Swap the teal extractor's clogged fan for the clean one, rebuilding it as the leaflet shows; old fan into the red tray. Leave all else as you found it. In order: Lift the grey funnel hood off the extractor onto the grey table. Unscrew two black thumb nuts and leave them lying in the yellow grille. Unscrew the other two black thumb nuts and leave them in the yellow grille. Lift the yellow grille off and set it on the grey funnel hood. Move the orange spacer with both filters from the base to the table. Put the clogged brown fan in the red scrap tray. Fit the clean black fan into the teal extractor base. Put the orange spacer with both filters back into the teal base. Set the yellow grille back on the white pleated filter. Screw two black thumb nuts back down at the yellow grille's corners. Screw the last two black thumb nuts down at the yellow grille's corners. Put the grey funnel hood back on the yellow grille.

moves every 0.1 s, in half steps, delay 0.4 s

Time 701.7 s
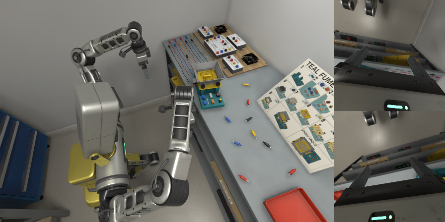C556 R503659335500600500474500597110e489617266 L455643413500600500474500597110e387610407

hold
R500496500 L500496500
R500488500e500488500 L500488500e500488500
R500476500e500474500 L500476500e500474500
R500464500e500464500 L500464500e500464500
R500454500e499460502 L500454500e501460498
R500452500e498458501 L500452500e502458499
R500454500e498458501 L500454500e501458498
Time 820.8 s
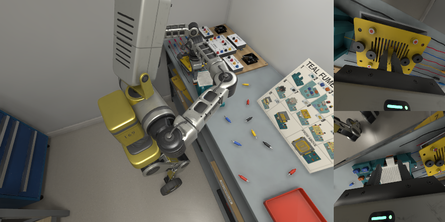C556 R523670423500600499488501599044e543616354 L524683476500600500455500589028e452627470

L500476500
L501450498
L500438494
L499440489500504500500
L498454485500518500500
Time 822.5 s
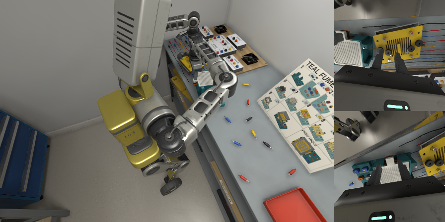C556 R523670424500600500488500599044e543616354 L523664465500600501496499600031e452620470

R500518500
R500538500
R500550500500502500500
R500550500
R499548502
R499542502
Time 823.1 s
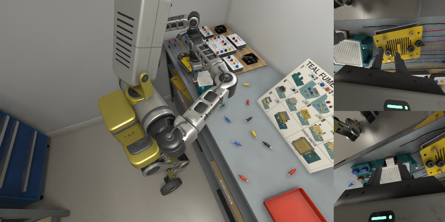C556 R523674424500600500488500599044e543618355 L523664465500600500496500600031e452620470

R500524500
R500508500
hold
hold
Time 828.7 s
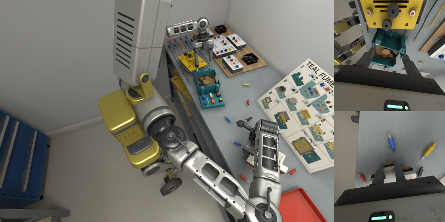C556 R574691314500600500563500577026e544626250 L540667447505592461599501516078e466629466

R500510500e503492503 L500500500
R500502500500500500515e501498502
Re498506499
R500502500
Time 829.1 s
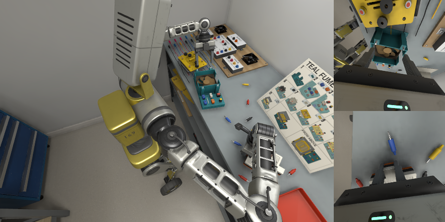C556 R574696314500600500563500577026e545626250 L540668446504591459599500511078e467629465

hold
hold
hold
R500476500
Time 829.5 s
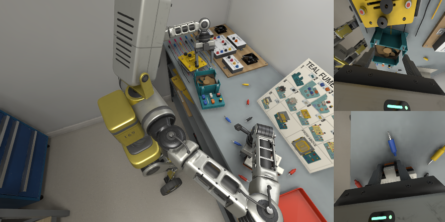C556 R574697314500600500563500577041e545626251 L540668446504591459599500511078e467629465

R500450500
R500438500501494498500
R500440500501488498500
R502444501501478496500
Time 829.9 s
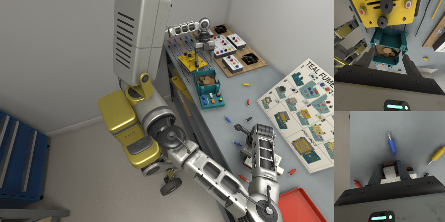C556 R574695314500600500563500577041e545626250 L540668446505591459599500511078e467629465

R502450501502468494500
R501452502504464493500
R501452504504464493500
R500454508502464494500
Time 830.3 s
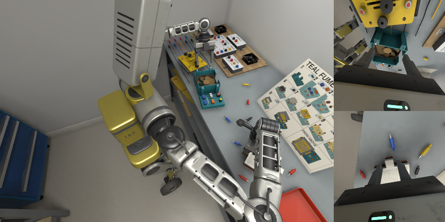C556 R575682315502600501555498583041e543624249 L540668446505591459599500511078e467629465

R496458515502464494500
R493464525504466493500
R491472533503470495500
R489484541503470495500e516486519
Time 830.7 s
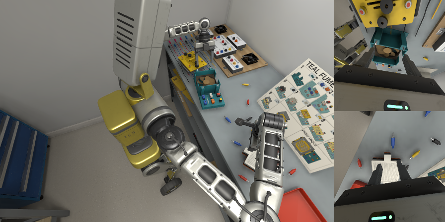C556 R575672315507600504530494595041e542622247 L540668446505591459599500511078e467629465

R488492546504466493507
R483498557504466493500
R477502570502466494500
R477502579502464492500
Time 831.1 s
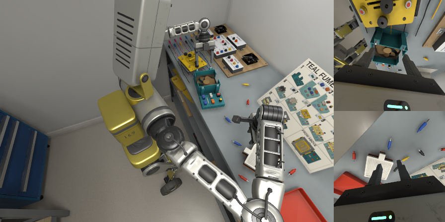C556 R573665322510599509505490599041e544620250 L540668446505591459599500511078e467629465

R477502579504464493500
R475502578504464493500
R475502578504464493500
R475500578503464495500e529492562
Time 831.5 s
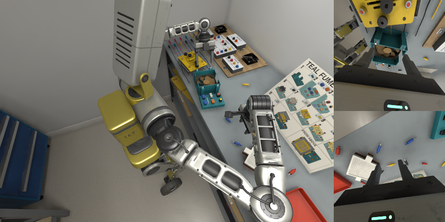C556 R568665337512598514478489597048e552619259 L540668446505591459599500511078e467629465

R475500578503464495500e525486561
R475500578506464493500 Le498490501
R475502578504466493500
R475502578504466493500
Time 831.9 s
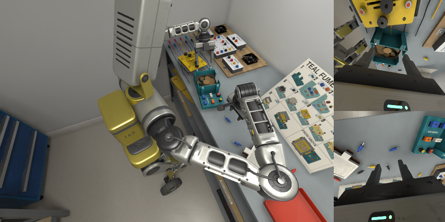C556 R563666355512597520451489587048e559617272 L540668446505591460599500511078e467629465

R474502580504464493500
R475500578504464493500
R473502578504464493500
R473502578504464493500
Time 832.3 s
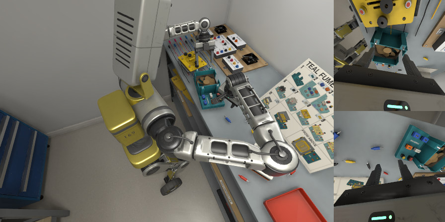C556 R557666372511596526429490570048e563616287 L540668446505591459599500511078e466627466

R475500578504464493500
R475500578504464493500
R473502578504464493500e491496566
R473502578504464493500
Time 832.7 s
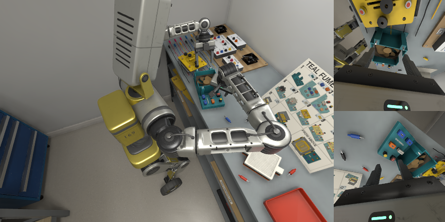C556 R552666390509595531412493547048e565617303 L540668446505591459599500511078e466627466

R474500576506466493500
R476502566503470495500
R482500553503476495500
R490500530503486497500
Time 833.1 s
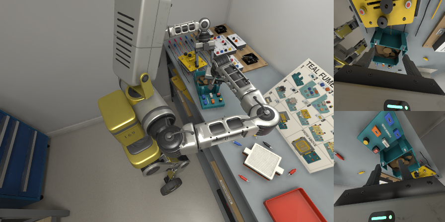C556 R546667407505594535402497521048e563617319 L540668446505591459599500511078e466628466

R497500510
hold
hold
hold
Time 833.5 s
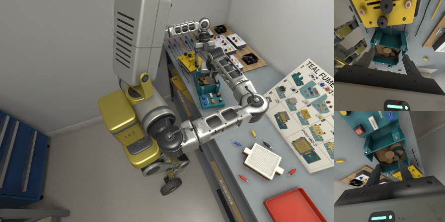C556 R542667419501593537400500503048e560618328 L540668446505591459599500511078e466628466

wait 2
R501518513500492500500 L500510500
R499536527500486500500 L500522500
R499548535500482500500 L499528502
R500550537500480500500 L499526502
R500544529500484500500 L500518500
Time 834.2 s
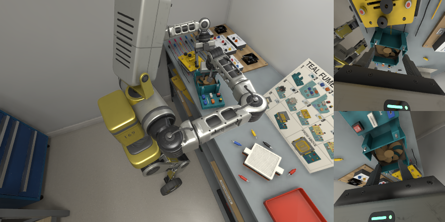C556 R542667419501593538400500502048e560619329 L540668446505591459599500511078e466628466

R500536516500490500500 L500510500
R500530508 L500506500
R499528504e498510501 L500506500
R500528500e499506504 L500506500
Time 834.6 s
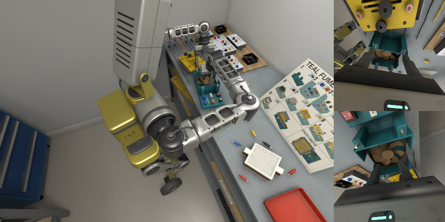C556 R542678427495593537401500489048e557626336 L540673446505591459599500511078e466630466

R500526500 L500506500
R500516500 L500510500
R500504500500498500500 L500512500
hold
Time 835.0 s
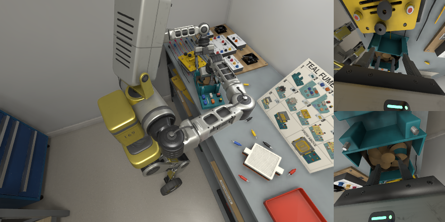C556 R542684428494593537401500486048e556629337 L540675446505591459599500511078e466631466

R502502501500500500500
R502502501500500500460
R500502500500500500460
R500500500500500500490
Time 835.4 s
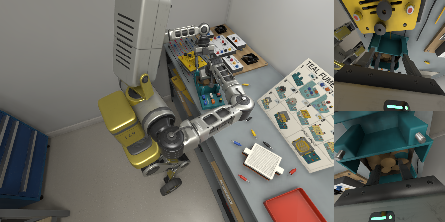C556 R542687428494593537401500485048e556630337 L540675446505591459599500511078e466632465

R500500500500500500490
R500500500500500500490
hold
hold
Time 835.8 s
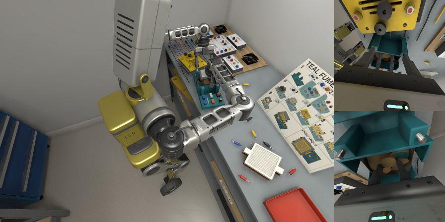C556 R542687428494593537401500485039e556630337 L540675446505591459599500511078e466632465

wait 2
R500494500
R500486500
R500474500
R500466500
R500462500
R500456500
R500454500
R500456500
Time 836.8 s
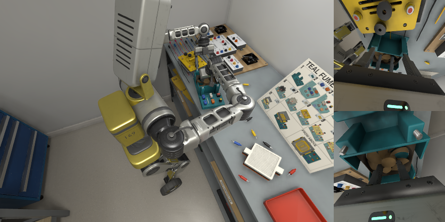C556 R542683428495592538401500485039e556628336 L540675446505591459599500511078e466632466

R500460500
R500464500499502502500 L500510500
R502478501500512500500 L499498504
R504500501498520499500 L499484510
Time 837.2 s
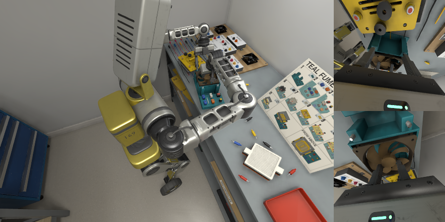C556 R542674428495593538401500485039e557624336 L540675446505591459599500511078e466632466

R502510501500518500500e499494502 L499468512
R501510498500512500500e500492500 L499466510
R501512498500506500500 L500480506
R500514500
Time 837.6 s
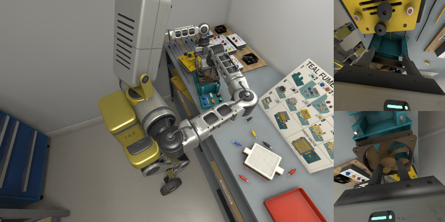C556 R543670428497593538400500493039e556622337 L540674447504591459599500511078e466631466

R500508500
hold
R500502500
hold
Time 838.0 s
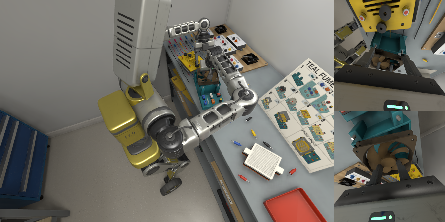C556 R543672428499593538400500499039e556621337 L540669449505591459599500511078e466629466

R500502500500500500510
R500502500500500500507
R500500500
R504486499
R509474498496502499500
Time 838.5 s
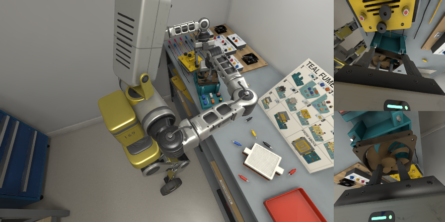C556 R542673428499593538400500499049e556621337 L540669448505591459599500511078e466629466

R522480496485504500500
R533494492473504501465
R542500491467506501500 L500500500
R544500489465508499500
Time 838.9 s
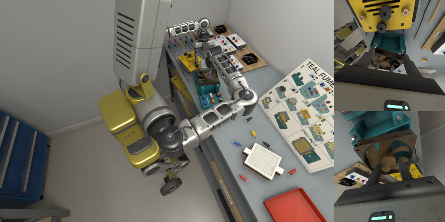C556 R543670428500593537400500500046e556620337 L540669448505591459599500511078e466629466

R543500487467506499500
R538500489471506500500
R522500494482504499500
hold
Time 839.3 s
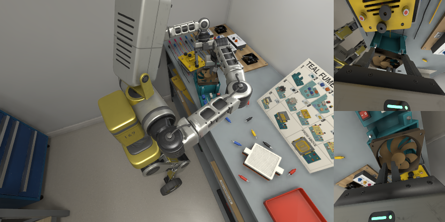C556 R552669426500599514400500504011e550617346 L540669448505591459599500511078e466629466

R504500499
hold
hold
hold
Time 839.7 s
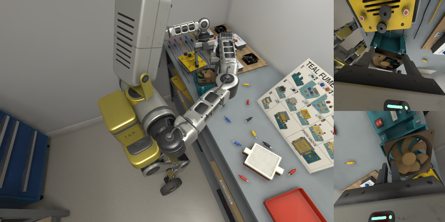C556 R557669424500600500400500506011e544617353 L540669448505591459599500511078e466629466

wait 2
R498510499
R498520499
R500522500
R500520500
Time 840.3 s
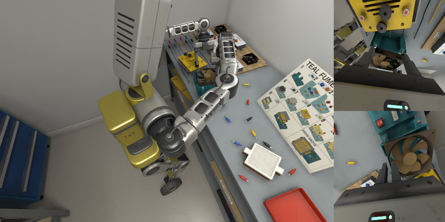C556 R557669424500600500400500507011e544617353 L540669448505591459599500511078e466629466

R500512500
hold
hold
R500500500500500500489
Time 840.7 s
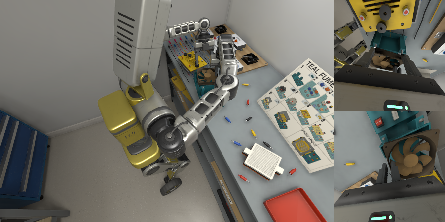C556 R557673424500600500400500507011e544619353 L540669448505591459599500511078e466629466

hold
hold
hold
R500492500
R500478500
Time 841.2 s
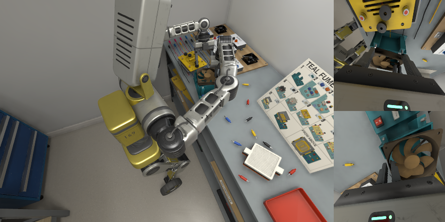C556 R557674424500600500400500507003e544620353 L540669448505591459599500511078e466629466

R500468500
R498464499
R500472500
R500486500
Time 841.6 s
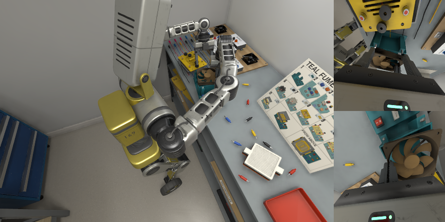C556 R557672424500600500400500507003e544619353 L540669448505591459599500511078e466629466

hold
hold
hold
hold
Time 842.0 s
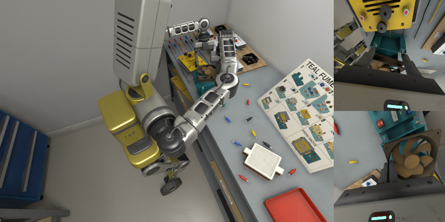C556 R557666424501600500400501507003e544616353 L540669448505591459599500511078e466629466

hold
R508496477e523492475
R518492449e547486446
R529492423501498502500e562486417
R533498407499496502500 L500498500
R535502400499494502500 L498478501
R536502398499494502500 L497462503502498501500
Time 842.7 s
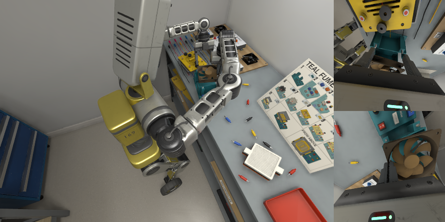C556 R559665419501600500400501506003e549614348 L540669449505591459599500511078e466628466

R536502396499494502500 L495470505503488503500
R536504398499494502500e526500403 L492486508505476505460
R535504400499492502500 L491496512506468508460
R535502400499492502500 L488500513506466508470
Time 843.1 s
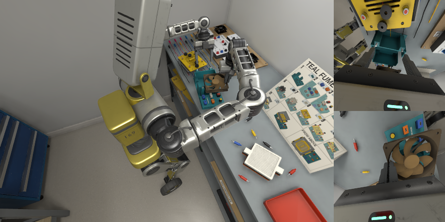C556 R566666398500600501400500503003e561614325 L540665449505591460599500512078e466627466

R538504398498494501500 L488502513506466508500
R537504400498494501500 L488500513508464508500
R535502400499494502500e490502413 L488500513508464508500
R535502400500494500500 L486500515508466508500e481490507
